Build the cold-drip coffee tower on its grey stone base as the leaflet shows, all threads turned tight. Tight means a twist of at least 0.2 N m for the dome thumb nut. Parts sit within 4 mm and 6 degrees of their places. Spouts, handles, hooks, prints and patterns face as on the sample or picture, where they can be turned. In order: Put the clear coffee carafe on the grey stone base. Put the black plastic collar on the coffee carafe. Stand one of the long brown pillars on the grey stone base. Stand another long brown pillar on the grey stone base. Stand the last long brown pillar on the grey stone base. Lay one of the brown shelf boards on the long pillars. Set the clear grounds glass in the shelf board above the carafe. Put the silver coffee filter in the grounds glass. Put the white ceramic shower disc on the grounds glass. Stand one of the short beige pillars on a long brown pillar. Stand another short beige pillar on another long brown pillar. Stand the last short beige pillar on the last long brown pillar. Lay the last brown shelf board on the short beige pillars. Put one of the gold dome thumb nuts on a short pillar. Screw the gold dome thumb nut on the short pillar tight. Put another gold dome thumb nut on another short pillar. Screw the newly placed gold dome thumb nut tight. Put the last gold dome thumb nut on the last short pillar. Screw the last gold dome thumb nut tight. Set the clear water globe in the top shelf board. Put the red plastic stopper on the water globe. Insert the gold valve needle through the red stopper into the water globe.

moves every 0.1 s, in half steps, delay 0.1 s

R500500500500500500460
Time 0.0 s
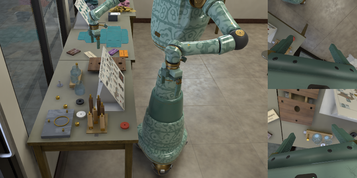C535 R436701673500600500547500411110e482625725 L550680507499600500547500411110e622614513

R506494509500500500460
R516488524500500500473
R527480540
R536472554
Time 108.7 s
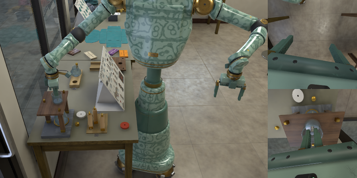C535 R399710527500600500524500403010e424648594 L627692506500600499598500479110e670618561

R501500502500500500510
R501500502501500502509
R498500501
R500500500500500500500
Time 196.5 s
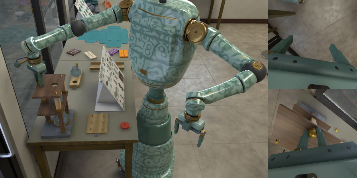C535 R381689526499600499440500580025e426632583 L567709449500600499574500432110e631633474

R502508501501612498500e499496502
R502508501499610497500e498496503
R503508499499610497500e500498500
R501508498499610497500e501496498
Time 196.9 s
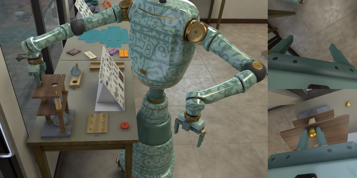C535 R381689526499600500518501598025e426631583 L566709448500600499574500432110e631633474

R501508498499610497500
R501508498498612499500
R501508498498612499500
R501508498498610499500
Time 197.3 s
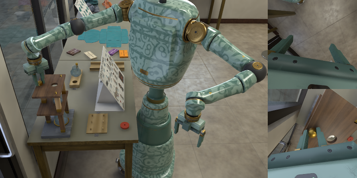C535 R381689526499600500579501562025e426630583 L567709449500600499574500432110e631633474

R501508498499610497500
R501508498499612497500
R501508498498610499500
R501508498500610500500
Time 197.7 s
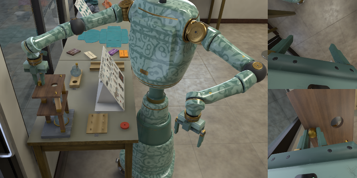C535 R381689526499600499597501475025e425630583 L567709448500600499574500432110e631633474

R500508500499612497500e498492496
R500508500499612497500
R500508500499610497500
R500508500499610497500
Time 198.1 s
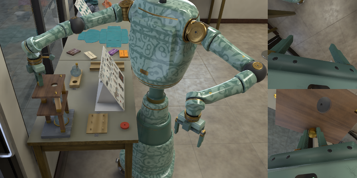C535 R381689526499600499547500412025e425628583 L567709448500600499574500432110e631633474

R500508500499612497500
R500508500499610497500
R501508498498610499500
R501508498498612499500
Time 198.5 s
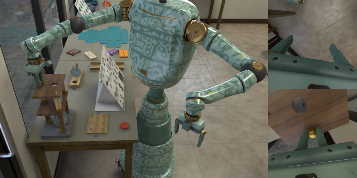C535 R381689526500600500477499403025e425628583 L567709448500600499574500432110e631633474

R500508500498612499500
R500508500498610499500e497492501
R500506500499602497500
R500502500498566499500
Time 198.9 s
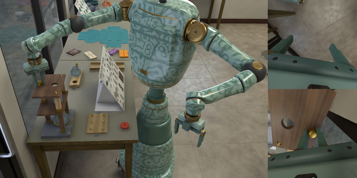C535 R381689526500600499409499458025e425626583 L567709448500600499574500432110e631633474

R500498500500524500500
hold
hold
hold
R500498500500494500510
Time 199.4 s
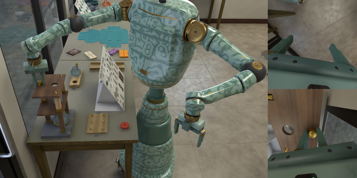C535 R381689526500600499405500467025e425626583 L566709448500600499574500432110e631633474

R500498500500480500500
R502498501499444502500
R502500501499410502500
R499500502500396500500
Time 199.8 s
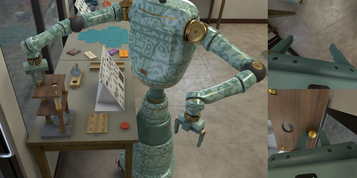C535 R381689526499600499419499441035e425627584 L566709448500600499574500432110e631633474

R499500502500392500500
R502500501499392502500
R502500501501392503500
R501500503502392501500
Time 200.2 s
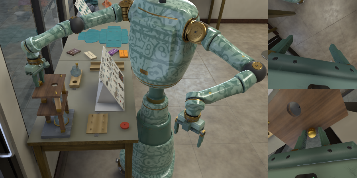C535 R381689526500600499487499401035e425628584 L566709448500600499574500432110e631633474

R500498500500392500500e500496496
R501498498500392500500
R500498500499394502500
R502500501499394502500
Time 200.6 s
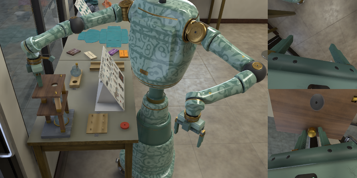C535 R381689526500600499555499416035e425628583 L566709448500600499574500432110e631633474

R501500503499392502500
R499500502500392500500
R500500500502392501500
R501500498501392503500
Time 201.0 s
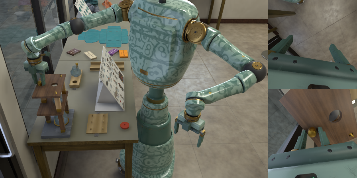C535 R381689526500600499598500482035e425630583 L566709448500600499574500432110e631633474

R500498500499392502500
R501498503500392500500
R502500501499392502500e498500503
R500500500499392502500
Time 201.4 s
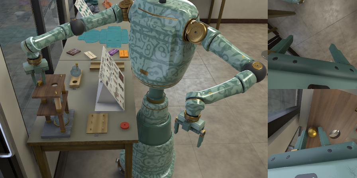C535 R381689526500600499581500559035e426631583 L566709448500600499574500432110e631633474

R499498502499394502500
R500500500499392502500
R500500500501392503500
R500500500502392501500
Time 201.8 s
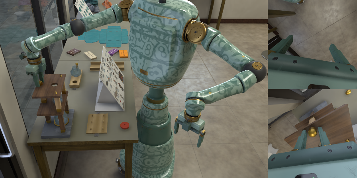C535 R381689526500600499513501599035e426632583 L566709448500600499574500432110e631633474

R502498501500392500500
R502498501499392502500
R499498502499394502500e498498503
R499500502500394500500
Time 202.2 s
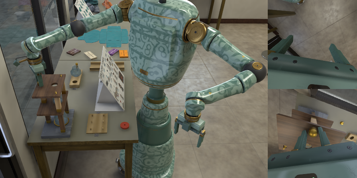C535 R381689526500600499437501578035e426633583 L566709448500600499574500432110e631633474

R500500500500400500500
R500500500499436502500
hold
hold
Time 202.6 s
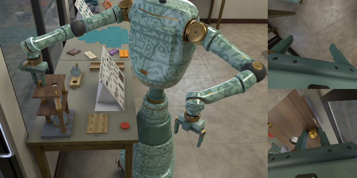C535 R381689526500600499402500521035e426633583 L566709448500600499574500432110e631633474

R502500501500500500500
hold
R500498500500500500465
hold
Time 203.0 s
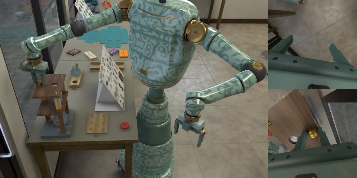C535 R381689526500600499402500520033e426633583 L566709448500600499574500432110e631633474

hold
hold
R502500501
R502504501
R500508500500508500500
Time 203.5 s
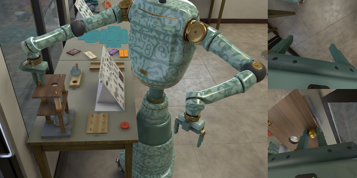C535 R381689526499600499402500520025e426633583 L566709448500600499574500432110e631633474

R500510500501546498500
R500510500501586498500
R502510501499606497500
R502510501499610497500
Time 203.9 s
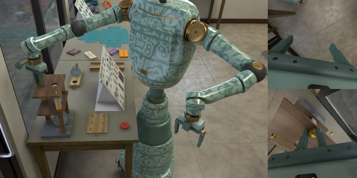C535 R381689526499600499419500559025e427632582 L567709448500600499574500432110e631633474

R502510501499612497500e498496503
R502510501499612497500
R502510501499610497500
R503510499499610497500
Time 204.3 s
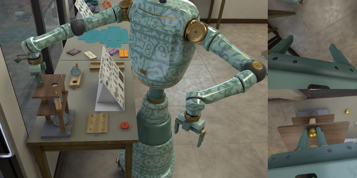C535 R381689526499600499489501599025e426632583 L567709448500600499574500432110e631633474

R501510498499610497500
R501510498499610497500
R501510498499612497500
R501510498499612497500
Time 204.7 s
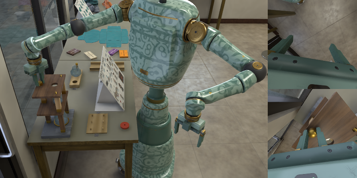C535 R381689526499600499565501576025e426631583 L567709449500600499574500432110e631633474

R501510498499610497500e500496504
R501508498500610500500e496494502
R501508498501612498500e502498501
R501508498499612497500e500498500
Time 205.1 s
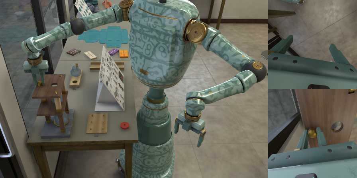C535 R381689526499600499600501494025e426630583 L567709449500600499574500432110e631633474

R501508498499610497500
R500508500499610497500
R500508500499612497500
R500508500499612497500
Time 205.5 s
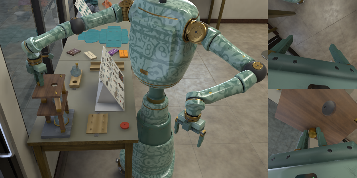C535 R381689526499600499571500429025e425629583 L567709448500600499574500432110e631633474

R501508498499610497500
R501508498499610497500
R501508498498610499500
R500508500498612499500e495494504
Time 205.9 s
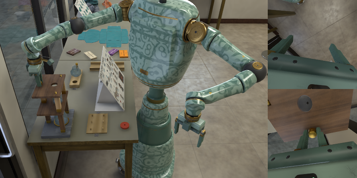C535 R381689526499600500486499401025e425629583 L567709448500600499574500432110e631633474

R500508500498612499500
R500508500499612497500
R500508500499610497500
R500508500498602499500
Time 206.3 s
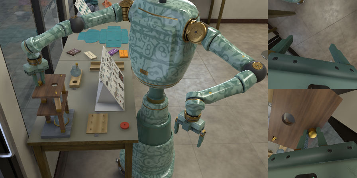C535 R381689526500600499418499443025e425627583 L567709448500600499574500432110e631633474

R500504500500566500500
R500500500
R500498500
hold
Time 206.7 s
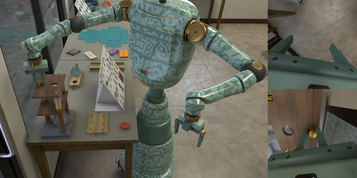C535 R381689526500600499405499469025e425627583 L566709448500600499574500432110e631633474

hold
R502498501500494500510
R502498501500480500509
R499500502500444500500
R499500502500410500500
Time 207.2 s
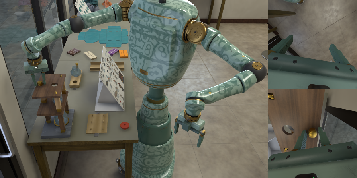C535 R381689526500600499407499462034e425627583 L566709448500600499574500432110e631633474

R502500501500396500500
R502498501499392502500e496500502
R500498500499392502500
R500498500499392502500
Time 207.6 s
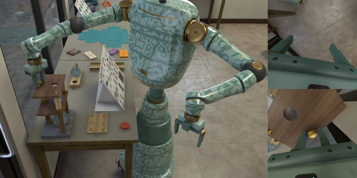C535 R381689526500600499466499406034e425628583 L566709448500600499574500432110e631633474

R502500501500392500500
R499500502500392500500
R500500500500392500500
R502500501501392503500
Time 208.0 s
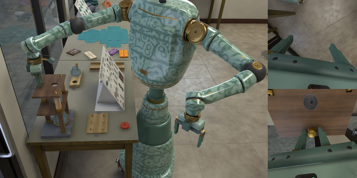C535 R381689526500600499545499411034e425629583 L566709448500600499574500432110e631633474

R502500501501392503500
R500500500499392502500e499500502
R500498500500392500500
R500498500500392500500
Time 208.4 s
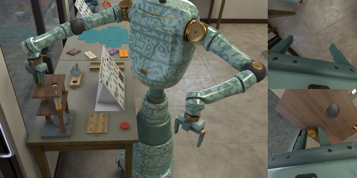C535 R381689526500600499596500471034e425630583 L566709448500600499574500432110e631633474

R500500500499392502500
R502500501499392502500
R501498503501392503500
R500498500501392503500
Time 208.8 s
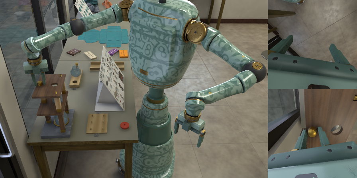C535 R381689526500600499591501541034e426631583 L566709448500600499574500432110e631633474

R500500500500392500500
R500500500500392500500e501498498
R500500500499392502500
R499498502499392502500
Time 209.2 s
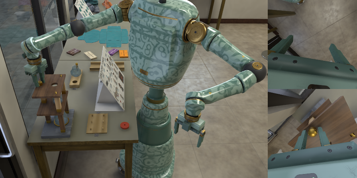C535 R381689525500600499523501597034e426632583 L566709448500600499574500432110e631633474

R501500503499392502500
R502500501499394502500
R500498500501392503500
R500498500501392503500
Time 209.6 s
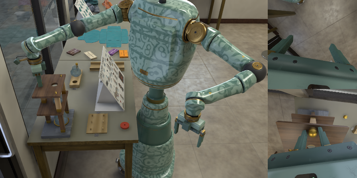C535 R381689526500600499455501589034e426633583 L566709448500600499574500432110e631633474

R500500500500392500500e502496497
R500500500500400500500
R500498500500438500500
R501500503500478500500
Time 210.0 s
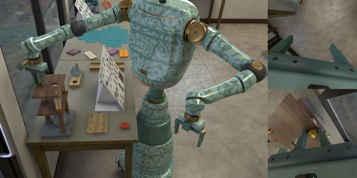C535 R381689526500600499403500525034e426633582 L566709448500600499574500432110e631633474

hold
hold
R500498500500500500466
hold
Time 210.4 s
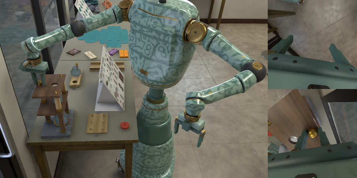C535 R381689526500600499402500521034e426633582 L566709448500600499574500432110e631633474

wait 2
R500500500
R500504500
R500508500500508500500
R500510500500546500500
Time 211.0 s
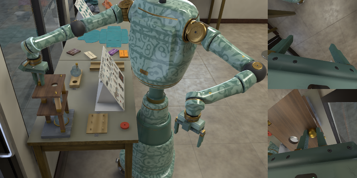C535 R381689526500600499402500520024e426633582 L566709448500600499574500432110e631633474

R500510500500586500500
R500510500498606499500
R502510501499610497500
R502510501499612497500
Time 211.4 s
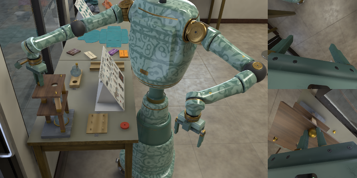C535 R381689526499600499426500567024e426633582 L567709448500600499574500432110e631633474

R502510501501612498500e499496502
R500510500501610498500
R500508500499610497500
R503508499499612497500
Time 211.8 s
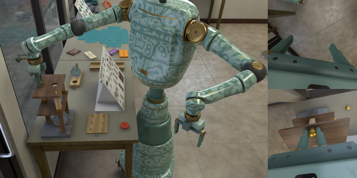C535 R381689526499600499499501600024e426632582 L567709449500600499574500432110e631633474

R501508498499612497500
R500508500498610499500
R500508500498610499500
R501508498499612497500
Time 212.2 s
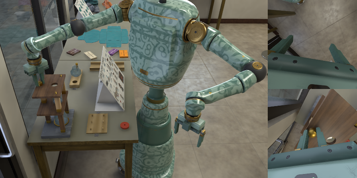C535 R381689526499600499573501569024e426631583 L567709449500600499574500432110e631633474

R501508498499612497500e498494499
R501508498499610497500e499494502
R500508500499610497500e499498502
R500508500499612497500e500498500
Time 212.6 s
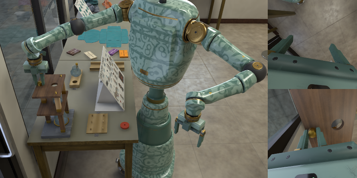C535 R381689526499600499599501483024e426630583 L567709449500600499574500432110e631633474

R500508500499612497500
R501508498499610497500
R501508498499610497500
R501508498499612497500
